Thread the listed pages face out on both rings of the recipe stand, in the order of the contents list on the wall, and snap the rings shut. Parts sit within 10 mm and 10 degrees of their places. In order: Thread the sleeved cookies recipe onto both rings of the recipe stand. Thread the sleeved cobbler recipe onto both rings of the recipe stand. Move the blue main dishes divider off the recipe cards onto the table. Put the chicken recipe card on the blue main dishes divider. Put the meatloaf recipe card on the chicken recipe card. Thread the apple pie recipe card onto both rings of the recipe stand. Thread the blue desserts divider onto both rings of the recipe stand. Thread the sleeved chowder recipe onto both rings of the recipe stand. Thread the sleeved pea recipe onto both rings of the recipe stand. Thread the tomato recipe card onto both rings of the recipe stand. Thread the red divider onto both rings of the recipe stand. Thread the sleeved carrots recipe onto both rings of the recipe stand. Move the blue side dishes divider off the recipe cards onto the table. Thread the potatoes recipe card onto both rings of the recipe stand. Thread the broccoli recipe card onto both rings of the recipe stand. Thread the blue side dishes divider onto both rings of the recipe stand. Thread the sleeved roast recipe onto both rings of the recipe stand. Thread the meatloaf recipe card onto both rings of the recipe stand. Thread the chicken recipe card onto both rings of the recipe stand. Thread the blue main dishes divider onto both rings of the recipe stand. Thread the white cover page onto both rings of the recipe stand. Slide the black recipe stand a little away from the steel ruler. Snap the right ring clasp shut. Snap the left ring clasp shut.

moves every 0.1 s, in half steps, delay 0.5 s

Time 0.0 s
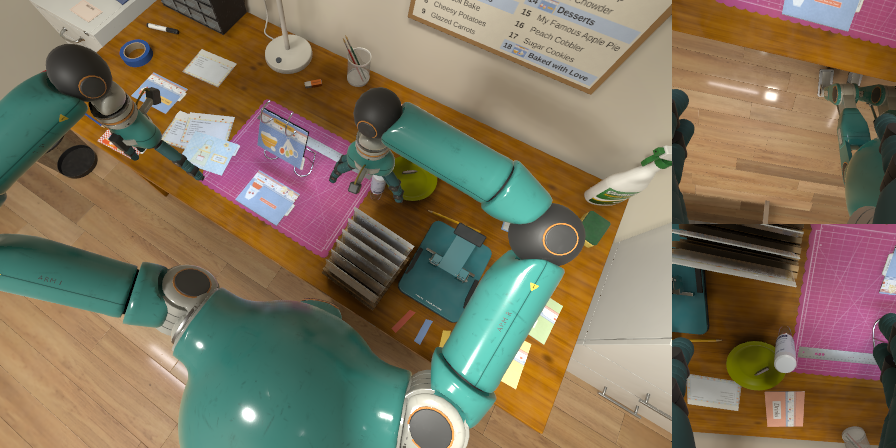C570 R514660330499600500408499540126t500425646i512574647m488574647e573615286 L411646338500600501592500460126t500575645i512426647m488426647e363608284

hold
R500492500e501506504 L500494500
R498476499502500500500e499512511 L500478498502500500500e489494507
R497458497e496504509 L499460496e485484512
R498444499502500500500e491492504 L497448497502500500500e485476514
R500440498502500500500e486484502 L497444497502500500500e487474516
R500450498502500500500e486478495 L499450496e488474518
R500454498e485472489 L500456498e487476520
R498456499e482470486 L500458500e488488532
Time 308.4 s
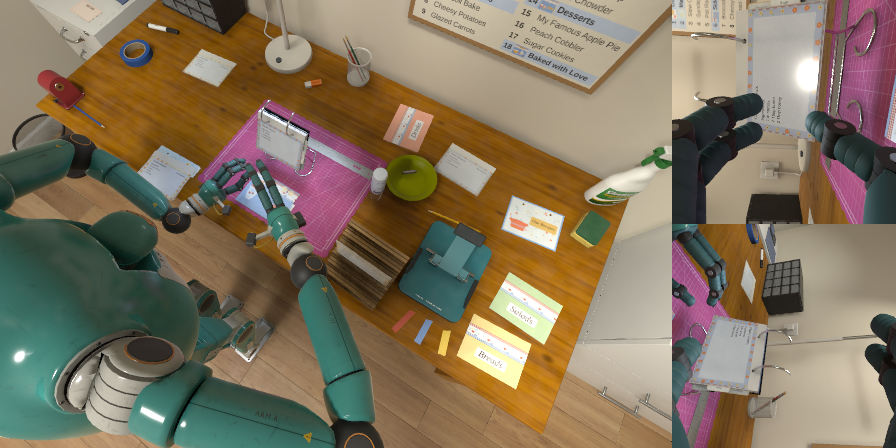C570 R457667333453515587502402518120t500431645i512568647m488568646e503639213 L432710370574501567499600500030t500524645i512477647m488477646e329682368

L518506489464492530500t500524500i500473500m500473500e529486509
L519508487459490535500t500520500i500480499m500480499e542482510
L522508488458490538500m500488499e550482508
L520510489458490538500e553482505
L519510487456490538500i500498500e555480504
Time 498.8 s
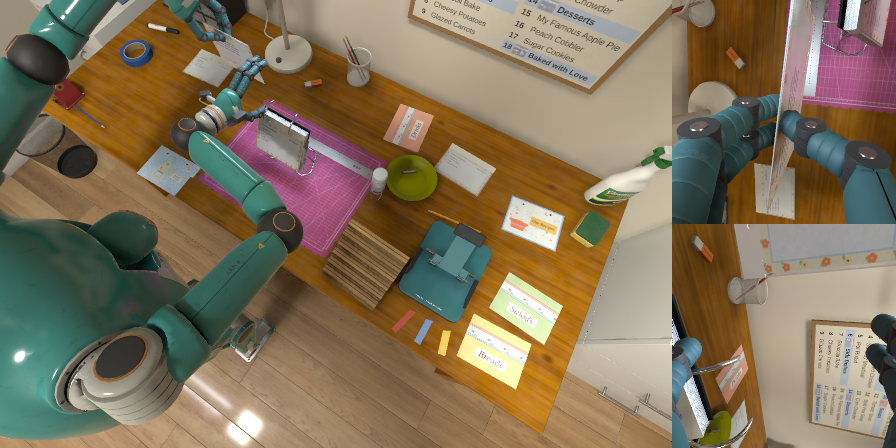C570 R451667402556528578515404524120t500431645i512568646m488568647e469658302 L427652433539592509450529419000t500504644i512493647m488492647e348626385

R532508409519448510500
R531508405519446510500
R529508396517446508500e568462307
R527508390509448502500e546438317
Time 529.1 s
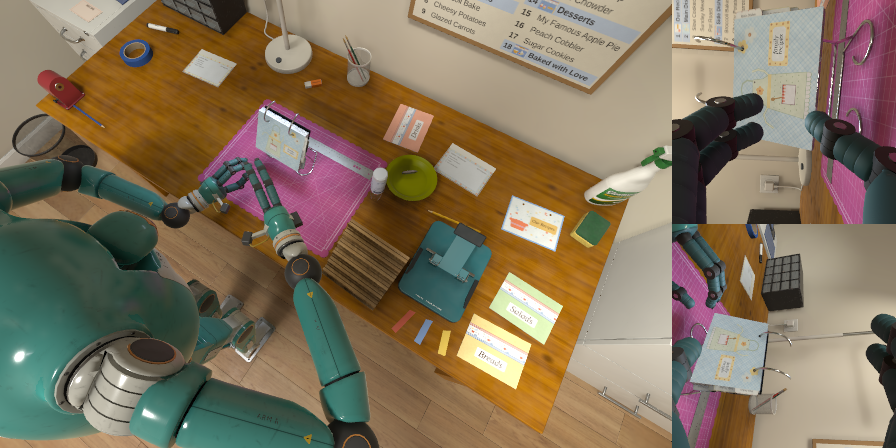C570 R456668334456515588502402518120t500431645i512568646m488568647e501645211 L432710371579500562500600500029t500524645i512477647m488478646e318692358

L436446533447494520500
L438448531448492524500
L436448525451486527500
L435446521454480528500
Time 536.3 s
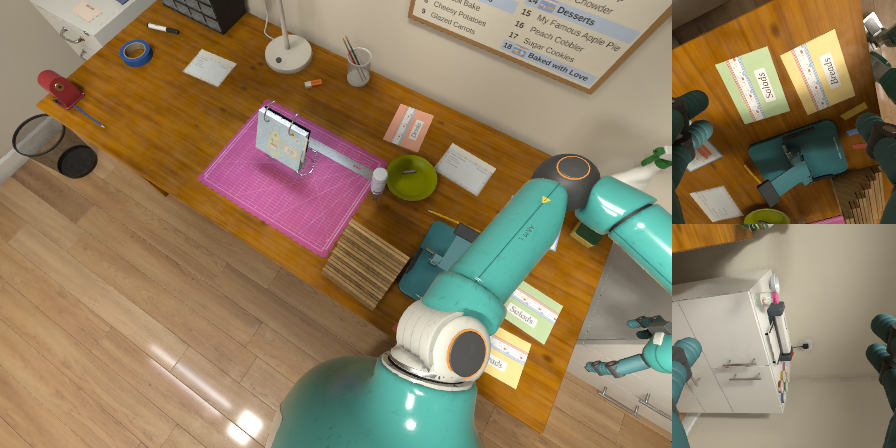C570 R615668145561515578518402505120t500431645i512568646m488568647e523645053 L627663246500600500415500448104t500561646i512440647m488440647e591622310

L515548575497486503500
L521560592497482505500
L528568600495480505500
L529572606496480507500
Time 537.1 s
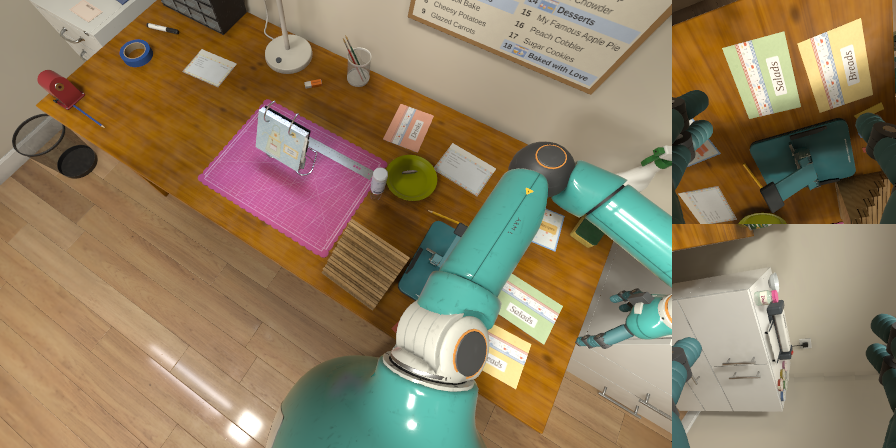C570 R615668146561515578518402506120t500431645i512568646m488568647e523645053 L630674262497600498420497440104t500561646i512440647m488440647e581623317

L508572612507478494500
L506570610506478492500
L506570610506480492500e487510505
L510570603504482493500
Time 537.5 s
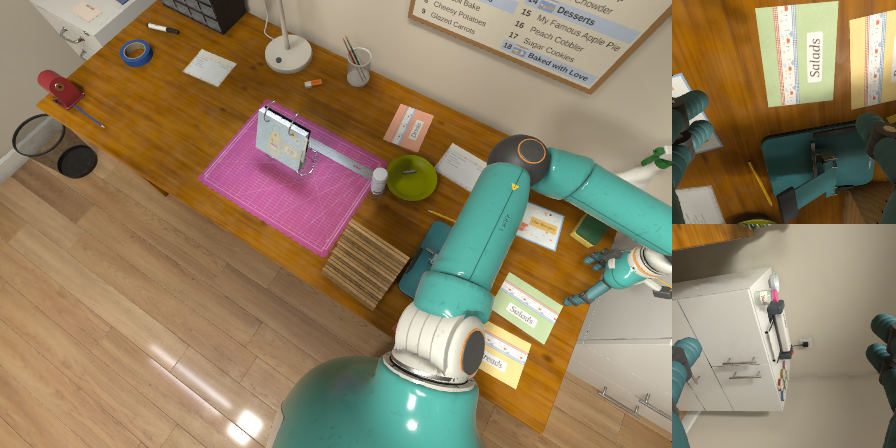C570 R615668145561515578518402506120t500431645i512568646m488568647e523645053 L636689285493600495431492428104t500561646i512440647m488440647e574625321

L517568591502484493500
L520572571501488498500
L527564549501492498500
L524550529
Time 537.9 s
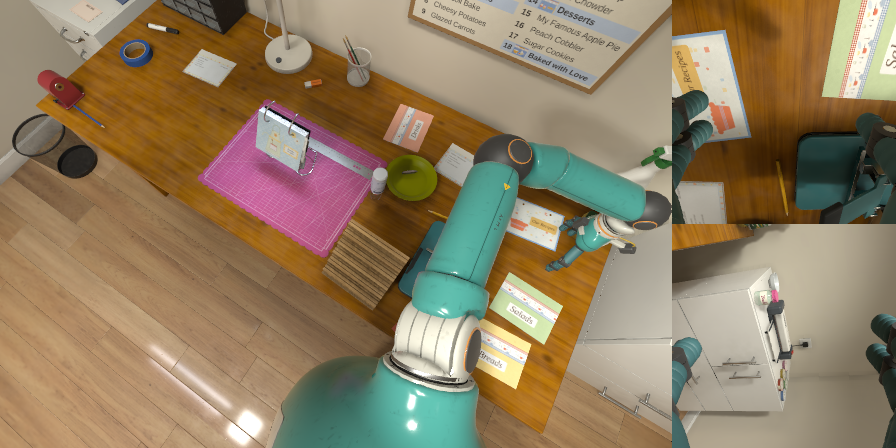C570 R615668145561515578518402506120t500431645i512568646m488568647e523645053 L639705309496600498443496418104t500561646i512440647m488440647e570628324

L518534514
L510516506
hold
hold
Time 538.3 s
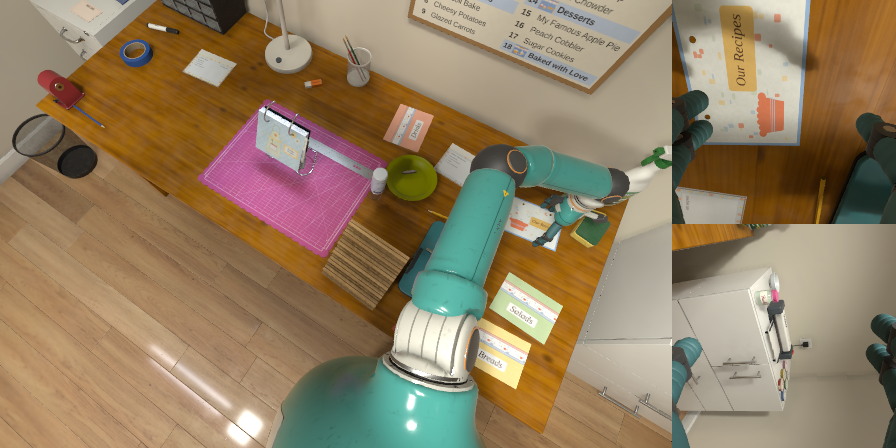C570 R615668145561515578518402506120t500431645i512568646m488568647e523645053 L642720329500600500453499412104t500561646i512440647m488440647e572636322

hold
L500502500
L504512507
L506518515502498500500
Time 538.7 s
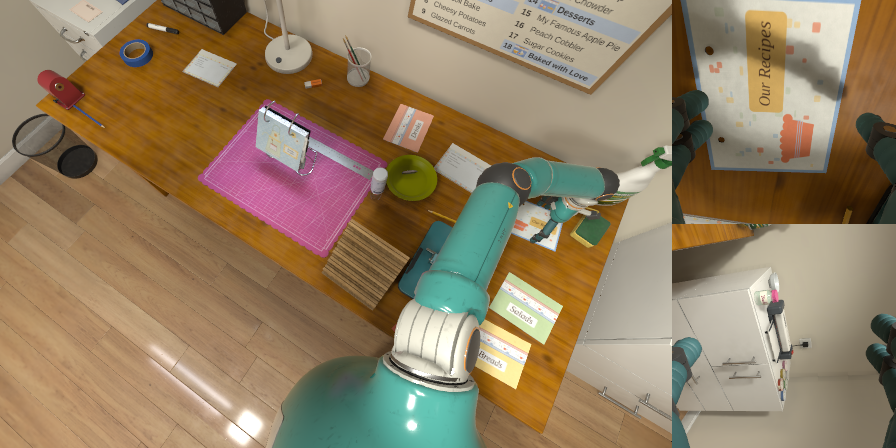C570 R615668145561515578518402506120t500431645i512568646m488568647e523645053 L646728333500600500455500411104t500561646i512440647m488440647e577643319

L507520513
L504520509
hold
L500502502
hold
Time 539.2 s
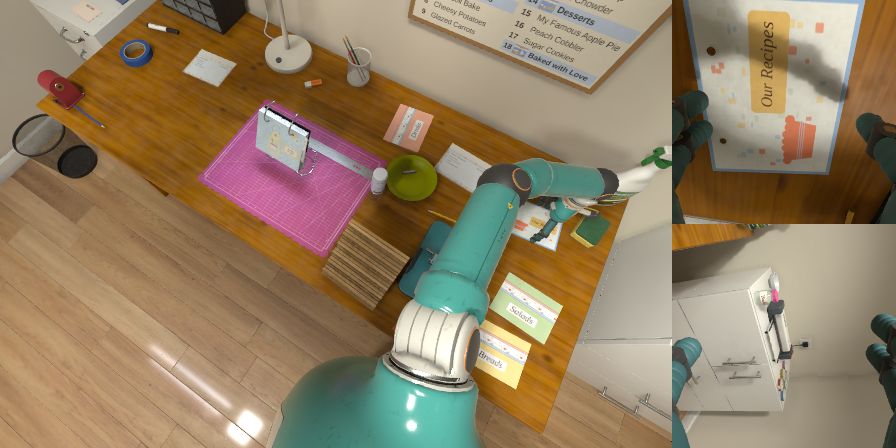C570 R615668145561515578518402506120t500431645i512568646m488568647e523645053 L646729334501600500455500411104t500561646i512440647m488440647e578644318

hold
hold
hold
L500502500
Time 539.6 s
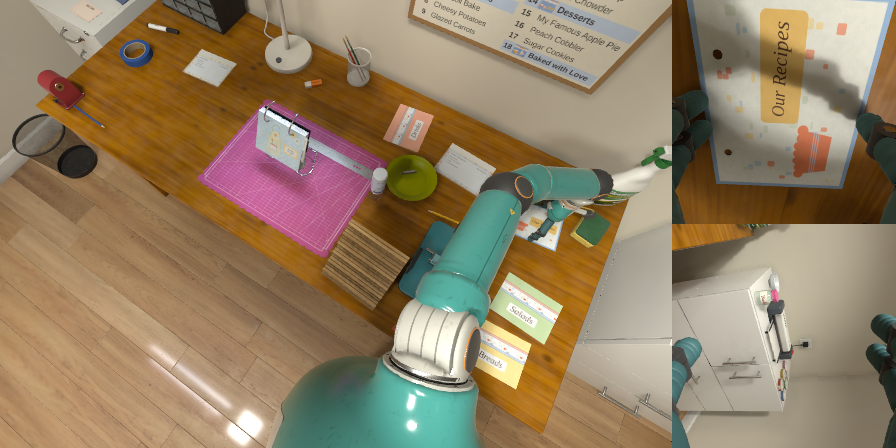C570 R615668145561515578518402505120t500431645i512568646m488568647e523645053 L647733336501600501455501410104t500561646i512440647m488440647e580647316

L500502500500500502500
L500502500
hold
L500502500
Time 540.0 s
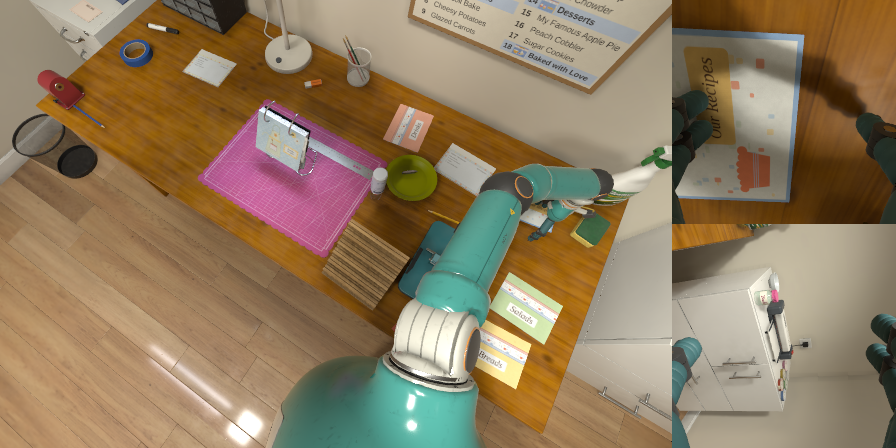C570 R615668145561515578518402506120t500431645i512568646m488568647e523645053 L647732336501600501455501410104t500561646i512440647m488440647e580647316

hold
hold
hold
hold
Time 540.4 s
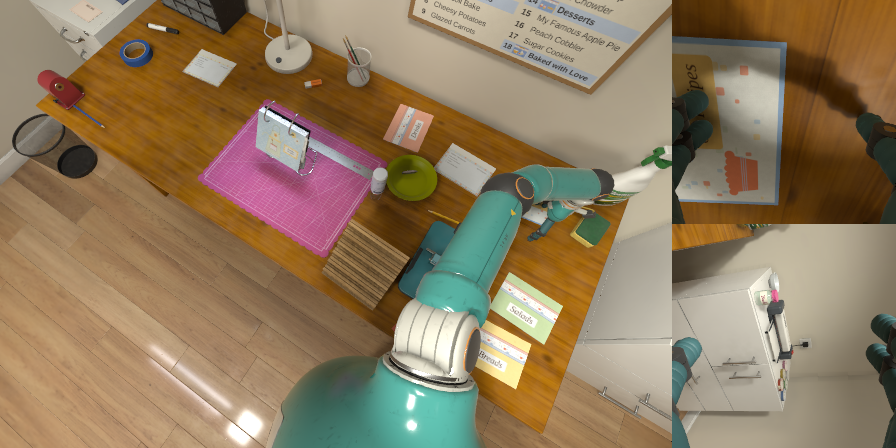C570 R615668145561515578518402506120t500431645i512568646m488568647e523645053 L647732336500600501455501410104t500561646i512440647m488440647e580647316

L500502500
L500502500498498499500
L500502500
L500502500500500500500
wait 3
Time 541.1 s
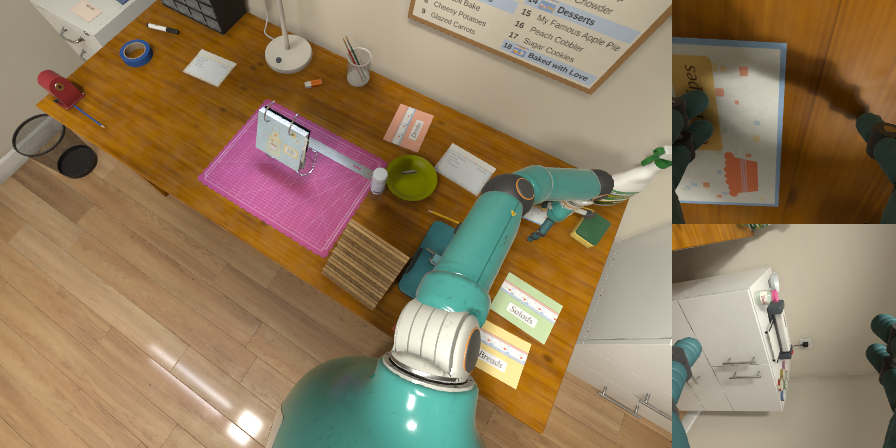C570 R615668145561515578518402505120t500431645i512568646m488568647e523645053 L647733336500600501455501410104t500561646i512440647m488440647e580648316

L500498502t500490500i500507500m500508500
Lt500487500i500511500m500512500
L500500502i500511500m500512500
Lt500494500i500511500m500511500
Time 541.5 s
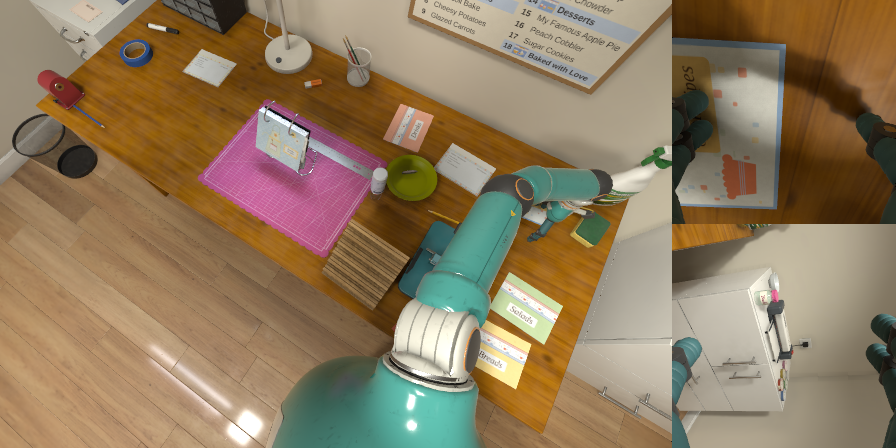C570 R615668145561515578518402505120t500431645i512568646m488568647e523645053 L647733336500600500456500410104t500561646i512440647m488440647e580648315

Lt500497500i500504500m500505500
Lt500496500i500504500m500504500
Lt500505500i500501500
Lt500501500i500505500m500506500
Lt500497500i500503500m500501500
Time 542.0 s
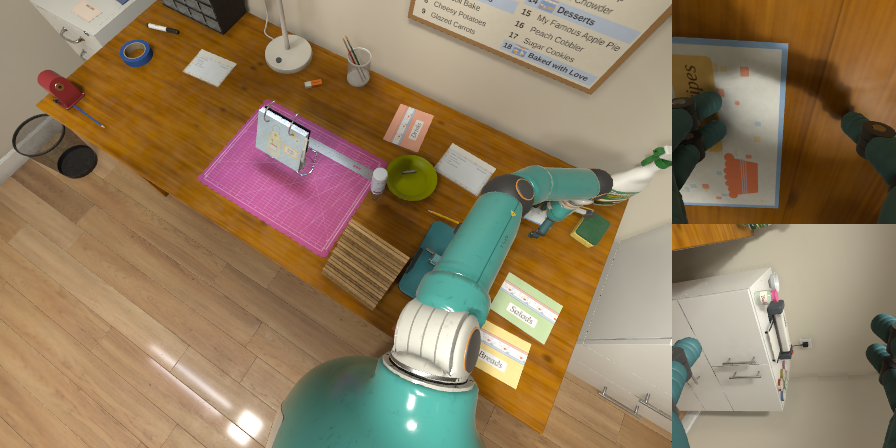C570 R615668145561515578518402505120t500431645i512568646m488568647e523645053 L647733336500600500456500410081t500549646i512450647m488451647e580648315

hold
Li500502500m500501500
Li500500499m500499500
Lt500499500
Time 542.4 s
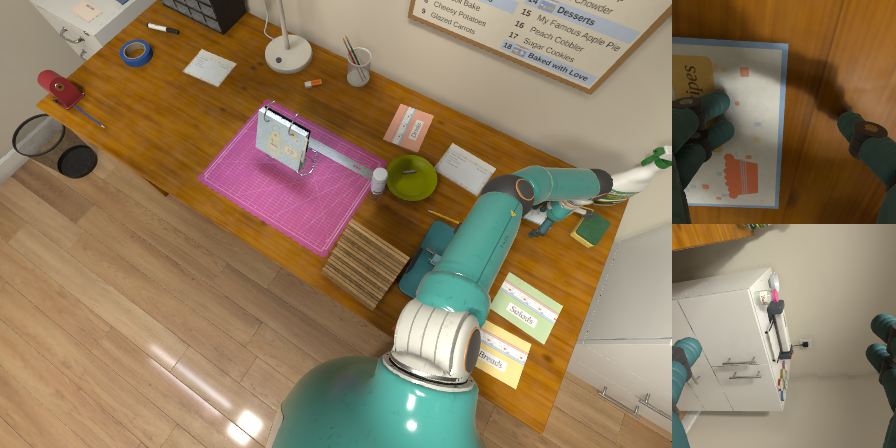C570 R615668145561515578518402506120t500431645i512568646m488568647e523645053 L647733336500600500456500410077t500549646i512455647m488456647e580648315

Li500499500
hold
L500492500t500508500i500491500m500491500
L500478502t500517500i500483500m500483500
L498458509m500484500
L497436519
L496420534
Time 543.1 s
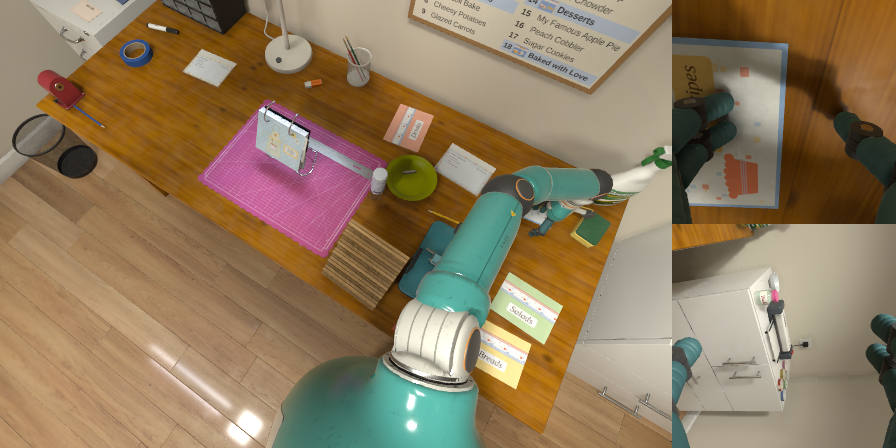C570 R615668145561515578518402506120t500431645i512568646m488568647e523645053 L647733336500600500456500410070t500545646i512457646m488457647e580648315

L497410546500502500500
L496412550i500499500
L495420547
L497438536
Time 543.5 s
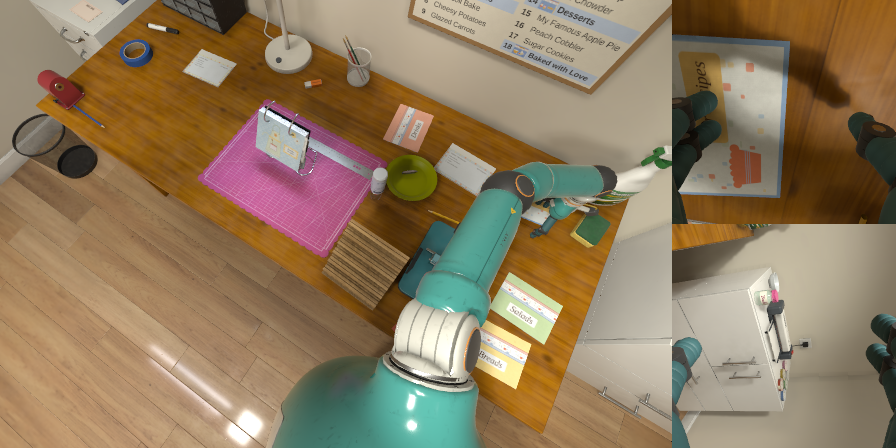C570 R615668145561515578518402505120t500431645i512568646m488568647e523645053 L647729337500600500456501410098t500558646i512443647m488443647e579645317

L498456525
L500474515
hold
hold
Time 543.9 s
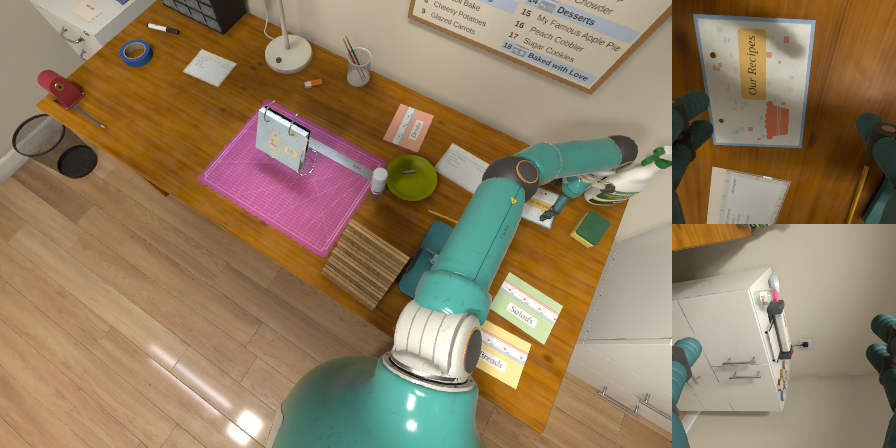C570 R615668145561515578518402505120t500431645i512568646m488568647e523645053 L647710346501600501455501411104t500561646i512440647m488440647e578637319

L500502500
hold
R500508500500500502500 L500508500499500502500
R502526500501500504500e507512496 L498526500499500504500e503524505
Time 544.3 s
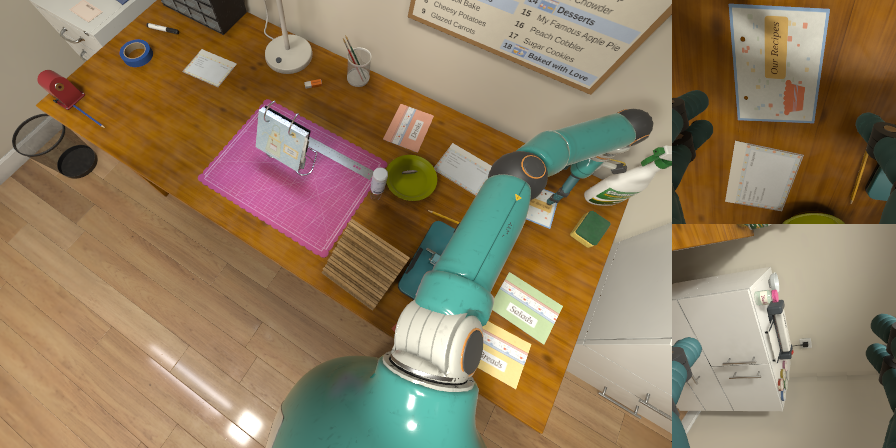C570 R615668145561515578518402505120t500431645i512568646m488568647e523645053 L646700351500600500455500411104t500561646i512440647m488440647e579633319

R502544500501500504500e513526493 L496546501501500504500e496542516
R502556500e513542493 L496562499501500504500e492554518
R500546500500500498500e507544494 L500544502e492544517
R498544500e505542495 L500542500e493540514
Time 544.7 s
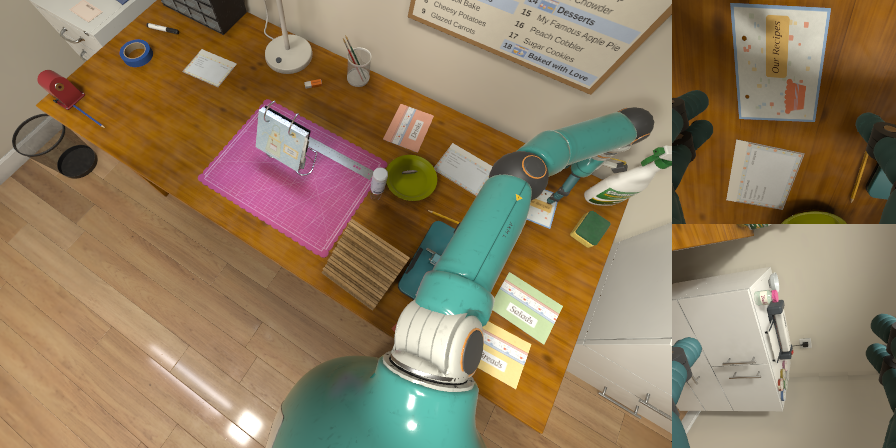C570 R615668145561515578518402505120t500431645i512568646m488568647e523645053 L646700352500600500455500411104t500561646i512440647m488440647e579633319

R498536500e505540495 L502536500e493536512
R500534500e503540495 L502534501500500498500e494536510
R500534500501500498500e501542496 L502534501e494536508
R500532500e501540496 L502532500499500496500e494536508
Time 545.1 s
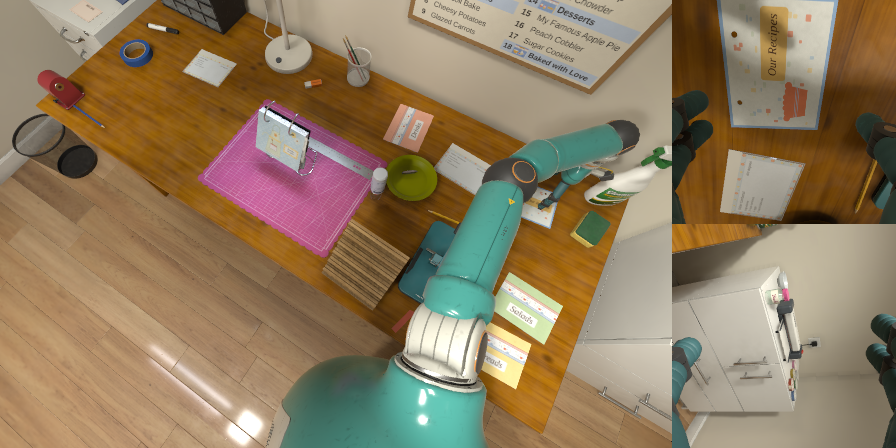C570 R615678145561517578521402505120t500431645i512568646m488568647e525651052 L645711352497600501455499411104t500561646i512440647m488440647e579641320

R500532500499500496500e501538496 L501532498e493538506
R500522500e501532496 L502522500e495534505
R500510500e499520496 L504510499500500498500e495526503
R500498500501500498500e500506498 Le496514501
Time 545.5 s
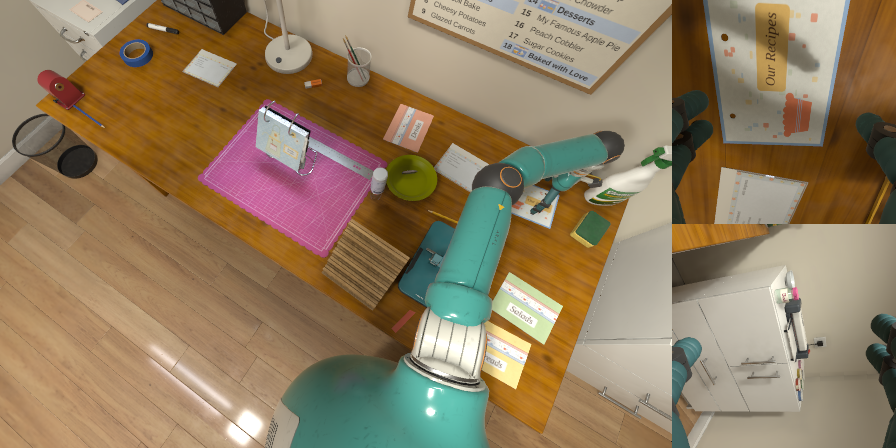C570 R615687145561517578520402505120t500431645i512568646m488568647e526660050 L645720352498600501455500411104t500561646i512440647m488440647e578650323

hold
hold
L500504500
hold
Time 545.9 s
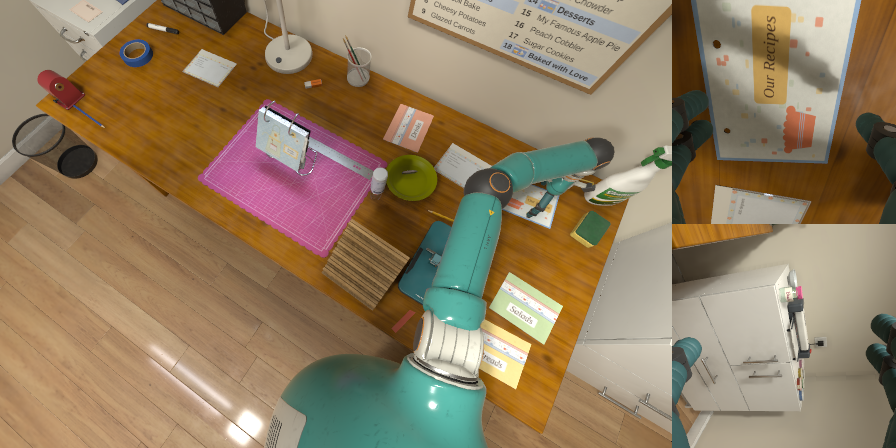C570 R615693145561516578519402506120t500431645i512568646m488568647e526667050 L646725352499600500455500411104t500561646i512440647m488440647e577658324

L501514504
L504532509500500498500
L507544511
L506544509502498500500
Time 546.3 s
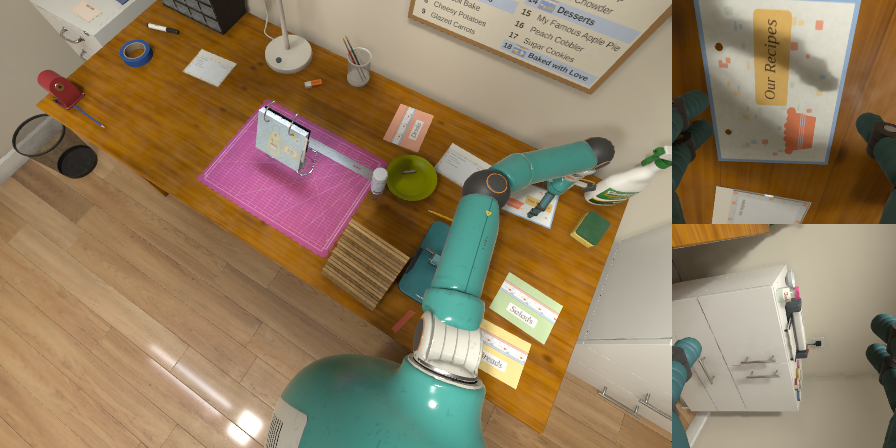C570 R615692145561515578517402505120t500431645i512568646m488568647e526668049 L646725352500600500455500411104t500561646i512440647m488440647e577660324

L503526505
hold
L500502500
L500504500
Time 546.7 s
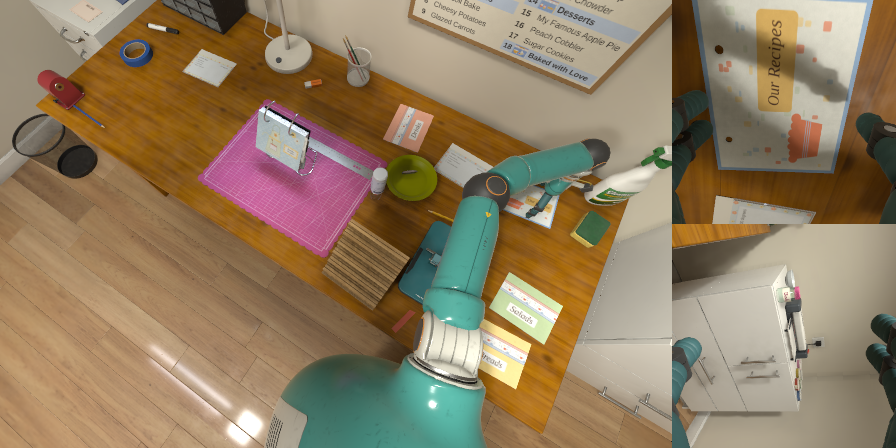C570 R615692145561515578517402505120t500431645i512568646m488568647e526668049 L647729353501600500455500411104t500561646i512440647m488440647e578662324

hold
hold
hold
L500504500
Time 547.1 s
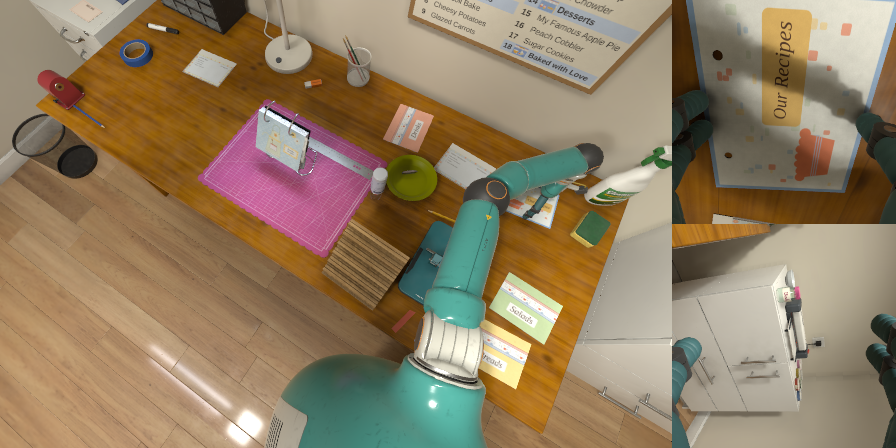C570 R615692145561515578517402505120t500431645i512568646m488568647e526668049 L647734354501600501456501410104t500561646i512440647m488440647e579666323

hold
L500504500
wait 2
Lt500495500i500505500m500504500
L500504500499502502500t500488500i500512500m500511500
Lt500488500i500512500m500511500
L500504498t500496500i500501500m500501500
Lt500497501i500503501m500503501
Lt500494501i500506501m500506501
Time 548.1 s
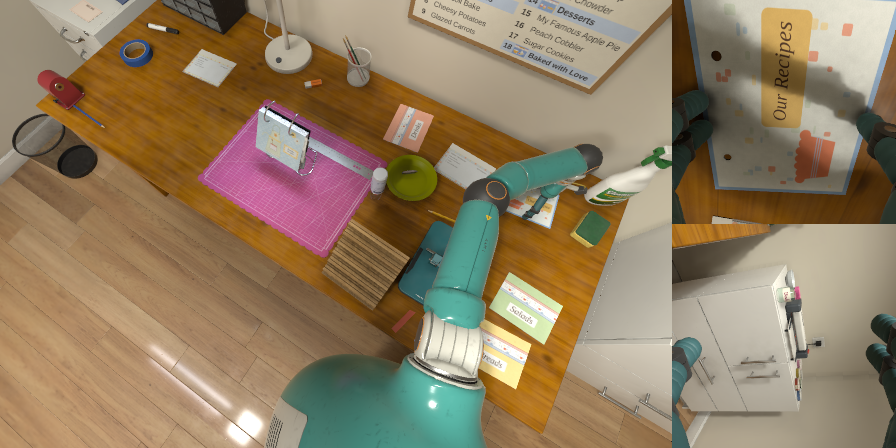C570 R615693145561515578517402505120t500431645i512568646m488568647e526668049 L647734354501600501456501410105t500562646i512440647m488440647e579666323

Lt500492501i500509501m500508501
hold
hold
hold
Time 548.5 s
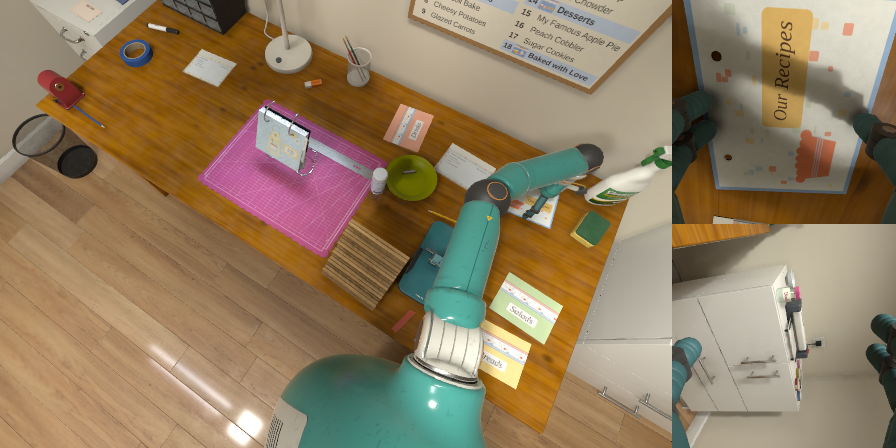C570 R615693145561515578517402505120t500431645i512568646m488568647e526668049 L647734354500600500455500410099t500559645i512442646m488442646e580667323

L500506498
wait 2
L500500498
L500494498
L500486500
L498476500
L498458492
L499442480
L503432456499500502500
L508430436495500505500
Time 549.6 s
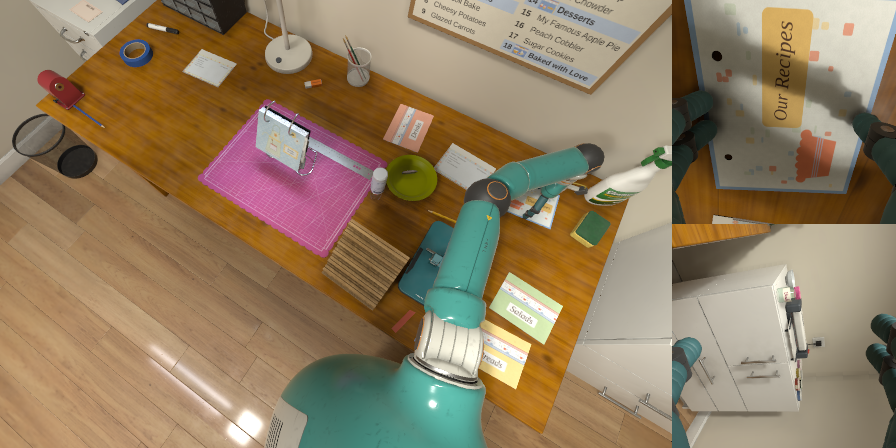C570 R615693145561515578517402505120t500431645i512568646m488568647e526668049 L647733353500600500455500411099t500559646i512443646m488443647e580666323

L519430423493500506500
L527436419492502508500
L529446414490508509500
L530454408487512505500
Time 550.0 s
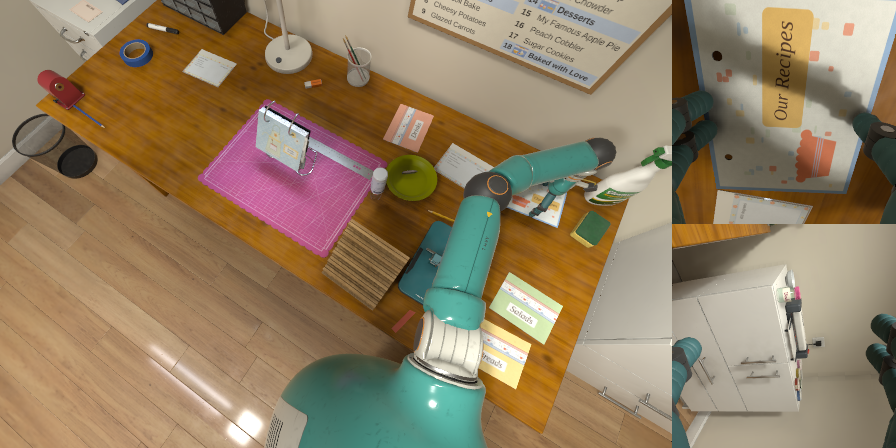C570 R615692145561515578517402505120t500431645i512568646m488568647e526668049 L647724351500600500455500411099t500559646i512443646m488443647e578661324

L524462401486514503500
L519468396484518502500e526502487
L509478392483522498500e515490494
L499482391483524496500
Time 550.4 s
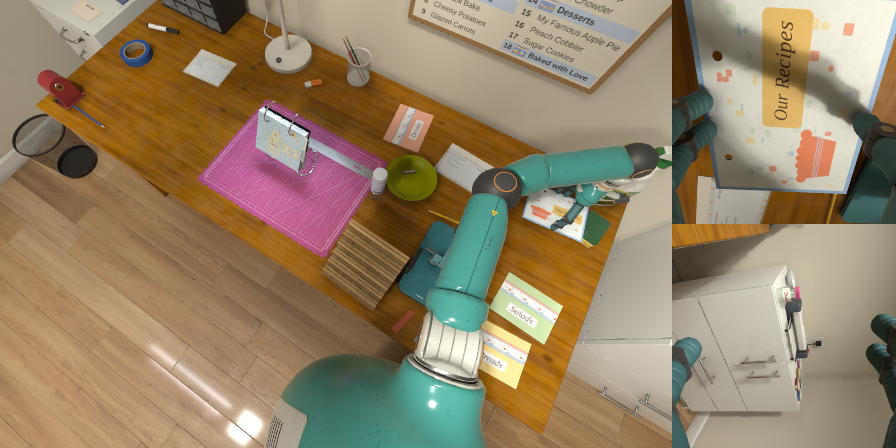C570 R615693145561515578517402505120t500431645i512568646m488568647e526668049 L651709334495600496454494411099t500559646i512443646m488443647e580655323

L484484390484524494500
L474482391485524491500
L460484393489522490500
L451482399495520489500
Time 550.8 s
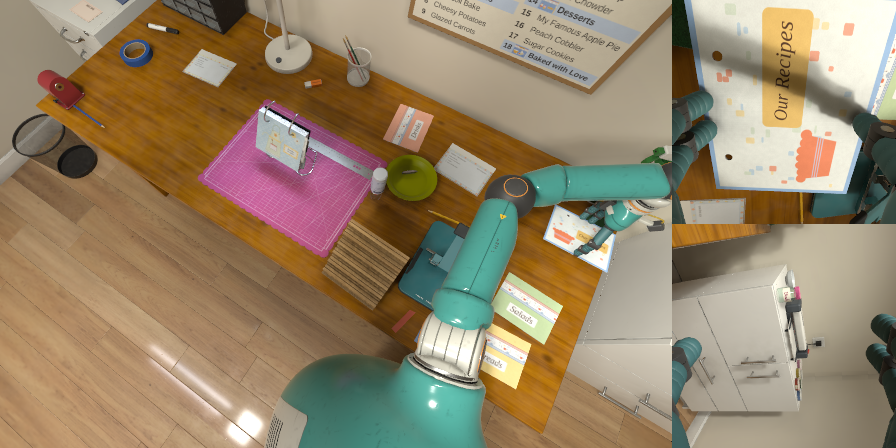C570 R615693145561515578517402505120t500431645i512568646m488568647e526668049 L656701312491599486444484419099t500559646i512443646m488443647e587657320

L440482404505518488500
L430480406512516489500
L427478409519514493500
L430478413524510496500
